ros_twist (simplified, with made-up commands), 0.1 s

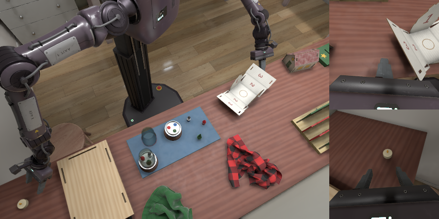R 16 -800 75, -1 -69 -72, -100 1 0, 62. L 567 324 30, 53 -42 -73, -62 -79 0, 0. Base. Camera 527 -564 970, -26 36 -89, 82 57 -1

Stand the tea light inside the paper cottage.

right_twist: {linear: {x: -0.036, y: -0.184, z: -0.040}, angular: {x: 0.00, y: 0.00, z: 0.00}}
right_gripper: {position: 0.062}
left_twist: {linear: {x: 0.000, y: 0.000, z: 0.000}, angular: {x: 0.00, y: 0.00, z: 0.00}}
left_gripper: {position: 0.000}
cmd_vel: {linear: {x: 0.000, y: 0.000}, angular: {z: 0.00}}
